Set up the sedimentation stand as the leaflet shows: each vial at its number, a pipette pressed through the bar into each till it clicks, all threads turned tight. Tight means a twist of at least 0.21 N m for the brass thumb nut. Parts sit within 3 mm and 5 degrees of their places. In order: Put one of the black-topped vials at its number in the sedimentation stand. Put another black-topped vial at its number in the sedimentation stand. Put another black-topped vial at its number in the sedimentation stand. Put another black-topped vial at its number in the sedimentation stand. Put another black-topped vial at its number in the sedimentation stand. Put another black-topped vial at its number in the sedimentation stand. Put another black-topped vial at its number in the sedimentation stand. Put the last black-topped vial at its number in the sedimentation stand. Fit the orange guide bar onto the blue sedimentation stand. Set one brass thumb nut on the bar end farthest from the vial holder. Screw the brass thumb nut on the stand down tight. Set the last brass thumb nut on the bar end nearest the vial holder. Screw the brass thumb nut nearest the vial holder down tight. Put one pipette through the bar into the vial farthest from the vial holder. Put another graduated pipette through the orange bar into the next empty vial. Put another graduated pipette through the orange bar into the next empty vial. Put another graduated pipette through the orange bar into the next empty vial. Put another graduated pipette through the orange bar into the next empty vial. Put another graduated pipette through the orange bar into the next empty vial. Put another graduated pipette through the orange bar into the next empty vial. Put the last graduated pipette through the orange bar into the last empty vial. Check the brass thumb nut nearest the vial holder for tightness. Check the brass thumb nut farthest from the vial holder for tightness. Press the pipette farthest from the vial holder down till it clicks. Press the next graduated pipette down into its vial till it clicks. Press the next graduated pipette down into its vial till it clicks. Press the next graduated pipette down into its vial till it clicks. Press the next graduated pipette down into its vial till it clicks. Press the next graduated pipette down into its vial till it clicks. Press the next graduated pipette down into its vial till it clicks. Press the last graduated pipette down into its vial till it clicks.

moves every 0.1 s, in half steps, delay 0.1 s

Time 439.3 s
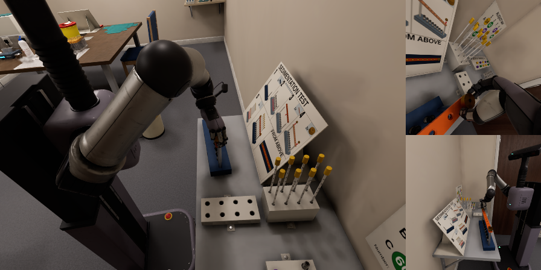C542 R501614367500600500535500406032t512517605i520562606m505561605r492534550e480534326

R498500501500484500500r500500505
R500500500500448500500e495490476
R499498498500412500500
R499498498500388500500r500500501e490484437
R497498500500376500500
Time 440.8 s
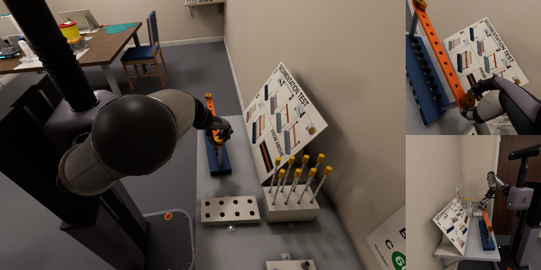C542 R501614367500600500591500541026t513521604i520560605m505559605r492534555e477536291

R498500501500566500500t501511497i499494499m500495498r500500497
R498500501500606500500t501511497
R498500504500632500500t502512497i499492498m500493498r500500498
R500498503499644498500r500500498e509478633
R498498501499648498500r500500498
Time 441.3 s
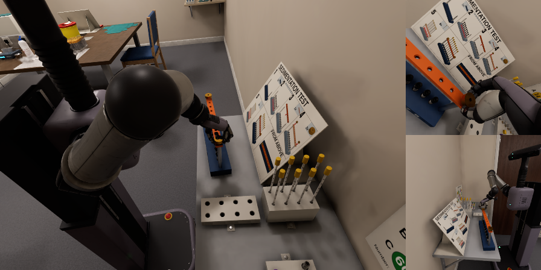C542 R501615367499600500598501482023t512522604i520558605m505557605r492534552e478531306

R498498501499648498500i499494499m500495499r500500498e511506614
R498498501499648498500r500500498
R498498501499626498500t501507498i500497499m500498499r500500499e511518575
R498500501499586498500t500501500i500500499m500500499r500500501
R498500501500524500500t500499500i500502500m500501500
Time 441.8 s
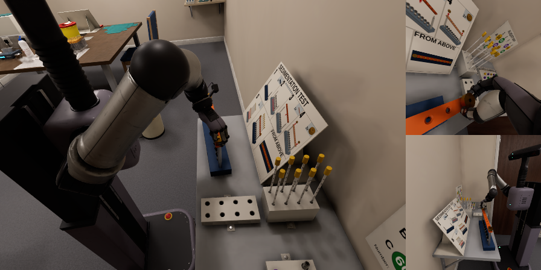C542 R501615367500600500549500413024t511521604i520558605m506557605r492534550e480533324

R499498498500454500500t501497500i500503500m500503500e498494476
R499498498500400500500i500503500
R499498498500368500500i500501500e491486416
R498498501500354500500t500499500
R498500501500350500500e494506376
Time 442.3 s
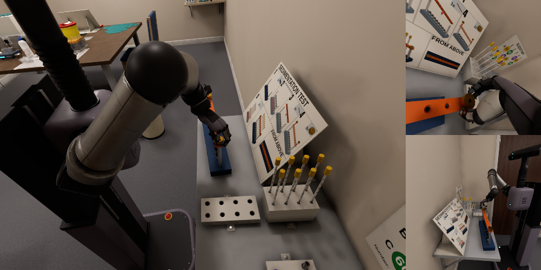C542 R501615367499600500581501441030t512518604i520561605m506560605r492534551e479531319

R498498501500348500500t500499500m500501500r500500501
R497500500500348500500r500500502
R496498501500372497500t500501500m499500500r500500504
R496498501500414497500t501506499i500498500m500497499r500500502e493532416
R497498503500458497500t500503500m500497500r500500502
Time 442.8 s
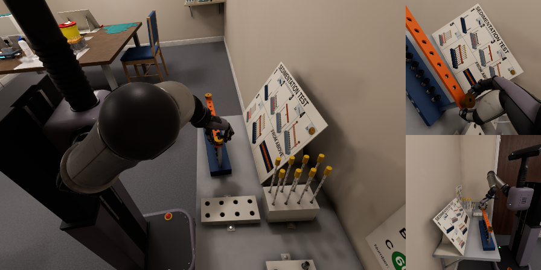C542 R501615367499600500595501531030t512518604i520561605m505561605r492534554e477534295

Rt500502500i500499500m500499500
R500500503500520500500t500505499i500497499m500498499r500500499
R498500501500566500500t501509498i499496499m500497499r500500497
R498500501500606500500t501507498
R500498503500632500500t501507499i499496500m500497500e509466627
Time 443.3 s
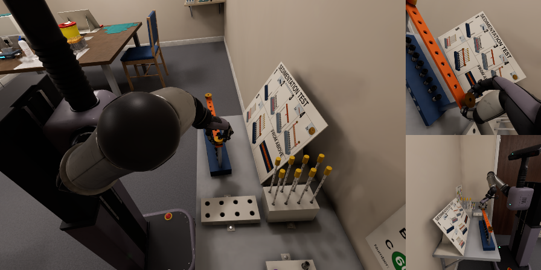C542 R501615367499600500596501527025t512522604i520559605m505559604r492534553e477536292

R500498503499644498500r500500498
R498498501499648498500m500497500r500500498e510492628
R498500501499648498500t502510498i500496499m500496499r500500498
R498500501499648498500r500500498e514516599
R498500501499626498500t501505499i500498500m500499500r500500499
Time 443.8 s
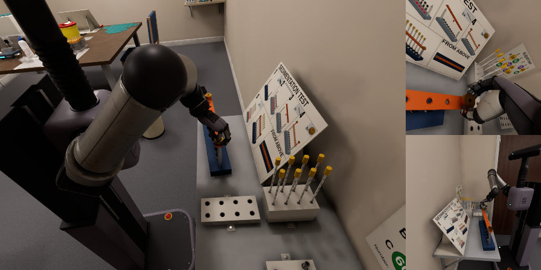C542 R501615367499600500573501431024t512521604i520558605m505557605r492534550e479532319

R498500501499586498500t500499500i499500500m500501500r500500501
R497500500500522500500t500498500i499502500m500502500
R499500498500454500500t501497500i499503500m500503500e496494474
R499498498500400500500i500503500
R497498500500368500500t500499500e492488414
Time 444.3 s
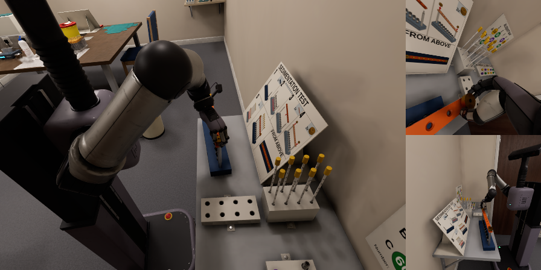C542 R501615367499600500556500417029t512518604i519560605m505560605r492534551e480533324

R498498501500354500500
R498498501500348500500m500501500r500500502e494506376
R498498501500348500500r500500503
R496498501500348500500t501499500r500500504
R496498501500372497500t501504500i500495500m500495500r500500503e491542376
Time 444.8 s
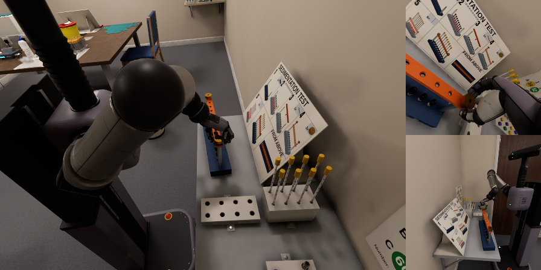C542 R501615367499600500600501507031t512518604i520562605m506561605r492534553e478533300

R496498501500416497500m500495500
Rt500502500i500498500m500498500
Rt500503499
R497500503500520500500t501507499i500497499m500498499r500500498
R498500501500566500500t501511497i499494498m500496498
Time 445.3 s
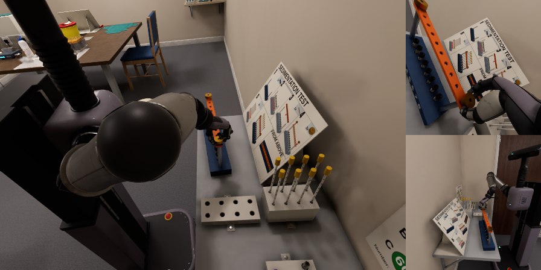C542 R501615367500600500591500541025t513521604i520560605m505559605r492534555e477537290

R500500503500606500500r500500497
R500498503500632500500t501510498i499492499m499493498
R500498503499644498500m499494499r500500498e510478634
R498498501499648498500t502511498i500494499r500500498
R498500501499648498500m500496499r500500498e511506614
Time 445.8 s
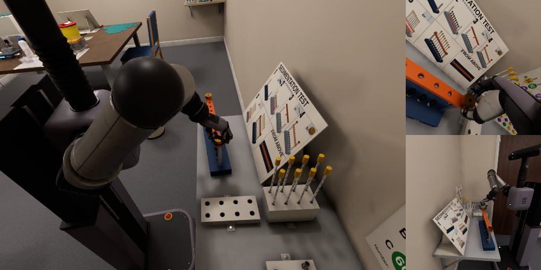C542 R501615367499600500593501464023t512521604i520558605m505556605r492534551e479532311

R496500501499648498500
R497498503499626498500t503513497r500500498e511518575
R498498501499584498500
hold
Rt503512497r500501498
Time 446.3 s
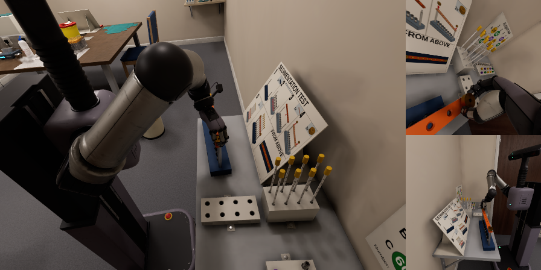C542 R501615368499600500545500411023t512522604i520558605m505557605r492534549e481534324

hold
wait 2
R499500498500502500500t502506498i499497499m500498499
R499500498500496500500t501500500i500500501m500499500
R499500498500458500500t500499500i500502500m500502500
R500498500500414500500t500498500i500503500m500503500e493486456
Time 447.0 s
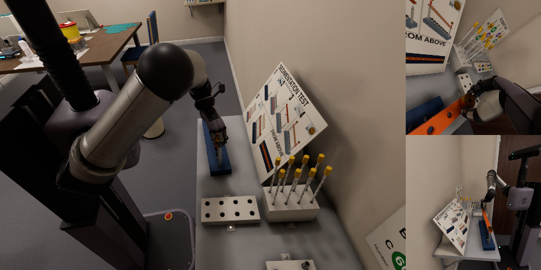C542 R501615367500600500546500411025t512520604i520559606m505557605r492535547e480534324

R500498500500378500500t500498500i500503500m500504500
R499498498500360500500i500502500e491490404
R497498500500352500500t500499500i500500499
R496500501500348500500i500499500e493514369
R497498503500348500500t500499500r500500501
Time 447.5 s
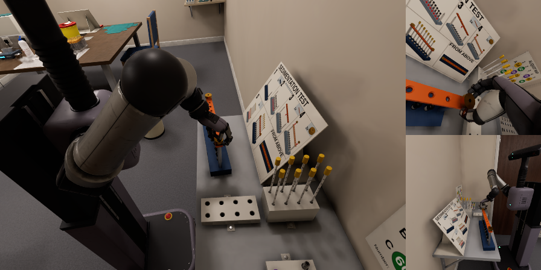C542 R501615367499600500595501467030t512518604i520561605m505561605r492535547e479532312

R497498503499356498500t501504500i500497500m500496500r500499508
R498498501500394497500t501503500i499500500m500499500
Rt501507499i499498499m500497499r500500505
Rt500501500i499500500m500499500r500500502
R497500503500500500500t500505499i500497499m500497499
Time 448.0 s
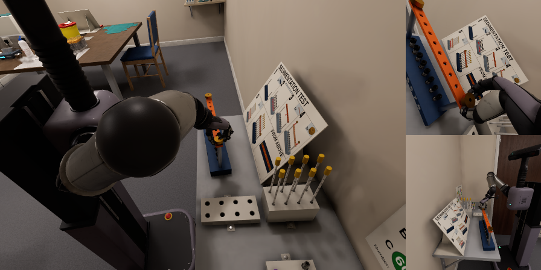C542 R501615367500600500591500541026t513521604i520560605m505559605r492534554e477537290

R498500501500542500500t501509498i500494499m500495499r500500498e509490538
R498500501500586500500t501511497i500493499m500494498
R498500501500622500500
R498498504499640498500t501511497r500500498e511472633
R497498503499648498500i499494499r500500498
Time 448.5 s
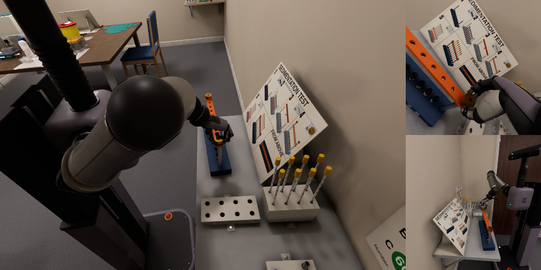C542 R501615367499600500600501492023t512522604i520558605m505558604r492534552e479533303

R498498501499650498500m500495499r500500498e511498623
R498498501499650498500
R498500501499642498500t502509498i499496499m500496499r500500499e513518589
R498500501499608498500t501503500i500499500m500499500
R498498501500558500500t500499500i500501500m500501500r500500501
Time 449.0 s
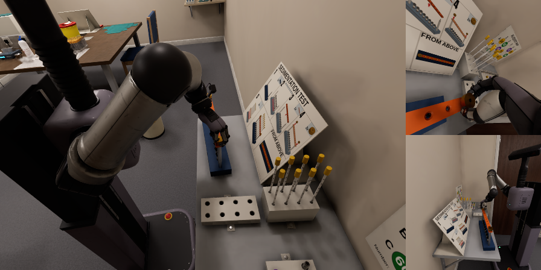C542 R501615368500600500552500415024t512521604i520558605m505557605r492534550e481534323

R497498500500486500500t500498500i500503500m500503500
R499500498500424500500e493490458
R499500498500380500500
R499500498500358500500e493492403
R498498501500350500500
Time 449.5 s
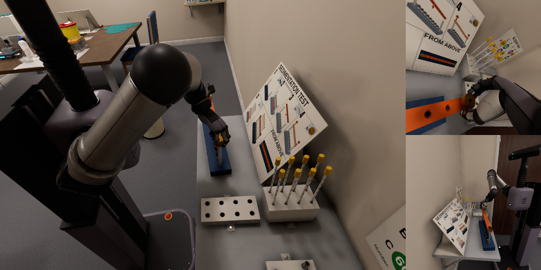C542 R501615367499600500581501441029t512518604i520561605m505560605r492534551e480532317

R498498501500348500500e493514369
R497498503500346500500
R496498501502354499500t501503500i500497500m500496500r500500504
R497498500500392497500t501504500i500499500m500499500
Rt501508499i499497500m500497500r500500502
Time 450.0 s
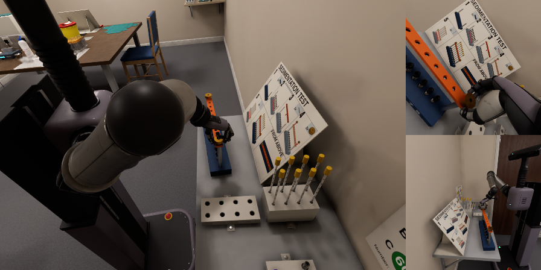C542 R501615367499600500595501531026t512520604i520560605m505559605r492534554e478536292

Rt501511497i499495499m500496498r500500498
R498498504500500500500t501511497i499494499m500495498
R498498504500544500500t500507499m500496499e510488539
R498498504500588500500t500508498m500496499r500500498
R498498504500622500500t500507499r500500498
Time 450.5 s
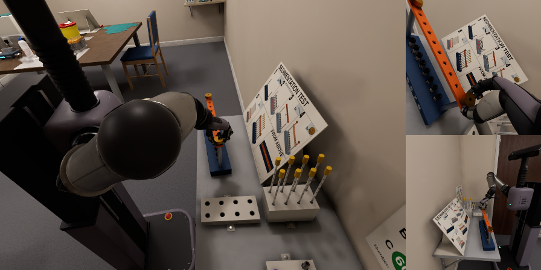C542 R501615367500600500594500533024t512522604i520560605m505558605r492534552e478537290

R498498504499640498500r500500498
R498498501499646498500t502508498r500500498e510484631
R498498501499650498500t503510498r500500498
R498500501499650498500r500501498e512512606
R498500501499644498500t502508498i500497499m500497499
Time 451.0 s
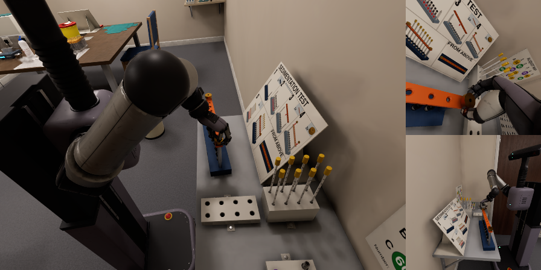C542 R501615367499600500578501438024t511521604i520558605m505557605r492534549e480533317

R497498500499608498500t500503500i500499500m500499500r500500501
R497498500499558498500t500499500i500501500m500501500
R499498498500486500500t500498500i500502500m500502500e502500493
R499500498500424500500t500497500i500503500m500503500
R500500500500380500500e495488427
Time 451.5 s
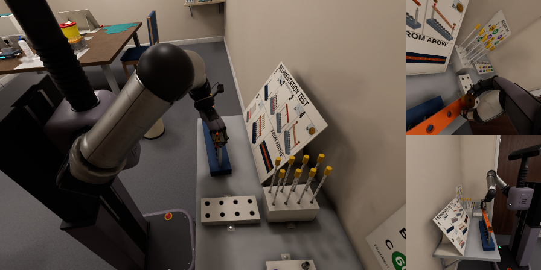C542 R501615367499600500550500413027t511519605i520560605m505559605r492534550e481534324

R500500500500358500500t500499500i500501500
R498498501500350500500t501499500r500500501e493500385
R498498501500346500500r500500503
R496498501500346500500t501499500r500500504
R496498501500354497500t501504500i500496500m500496500r500500505e489542359
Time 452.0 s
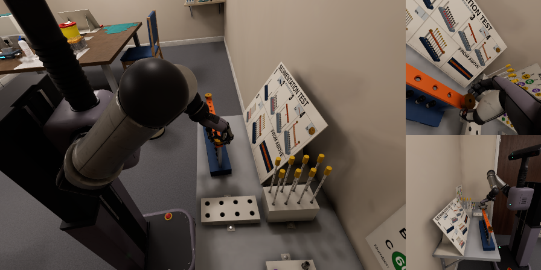C542 R501615367499600500600501496031t512517605i520561605m505561605r492534552e479534302

R496498501500392497500i499499500m500499500r500500503
Rt501509498i499497499m500497499r499500500
Rt501501500i500499500m500499500r500500501
R498498504500500500500t501504499i500496500m500497500r500500499
R498498504500544500500t501508498i500494499m500495499r500500498
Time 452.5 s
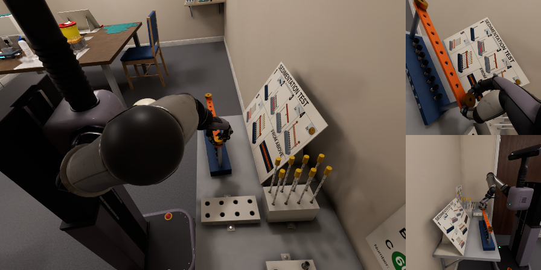C542 R501615367500600500591500542025t513521604i520560605m505559605r492534555e478538289

R498498501500588500500t501512497i499493498m500494498
R498500501500622500500r500500498
R497498503499640498500i499493499m500494498r500500498e511472633
R498498501499648498500r500500498
R498498501499650498500t502512497i499494499r500500498
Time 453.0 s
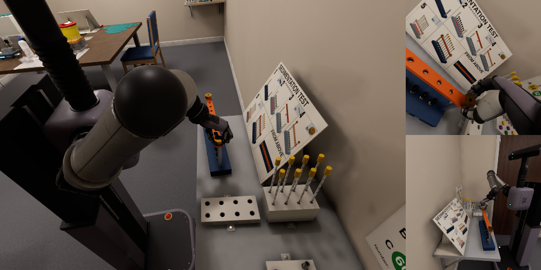C542 R501615367499600500598501482023t512522604i520558605m506557605r491534552e479534303

R498498501499650498500e510510607
R497498503499642498500m499496499r500501498
R498498501499606498500
hold
R497498500t503512497r500501498
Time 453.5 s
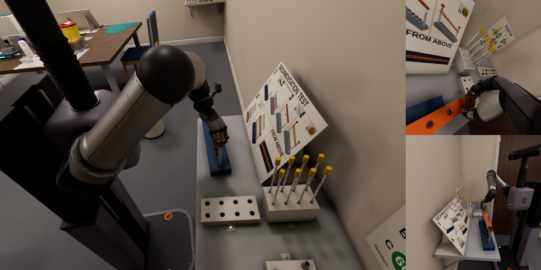C542 R501615368499600500546500411023t511522604i520558605m505557605r491535549e481535324

R497498500500510500500
hold
hold
hold
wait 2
R499500498
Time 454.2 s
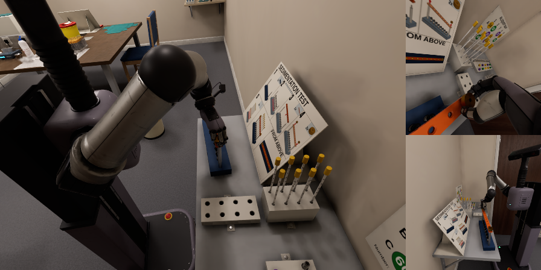C542 R501615368499600500542500409023t512522604i520558605m505557605r491536547e481535325

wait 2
Rt502509498i500496499m500497499
R499498496500494500500t500503500i500499500m500499500
R499498496500458500500t500499500i500501500m500501500e500496476
R500498497500414500500t500498500i500502500m500503500
R499500498500378500500t500498500i500503500m500504500e494488426
R499498498500358500500m500503500
R497498500500350500500i500501500e491500386
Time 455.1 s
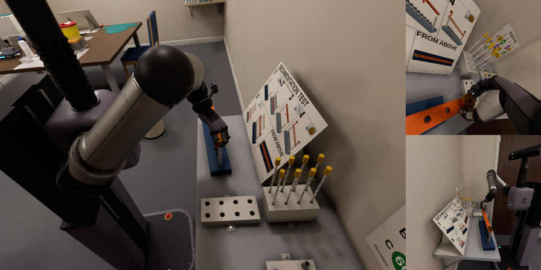C542 R501615367499600500568501427029t513518605i520560605m505559605r491536547e481533319

R498498501500348500500t499500500r500500501
R497498503500348500500r500499502e491530358
R497500503502354499500t500504500i500496500m501496500r500498508
R497498500500392497500t501504499i500499500m500499500
Rt501509498i499497499m500497499r500500504
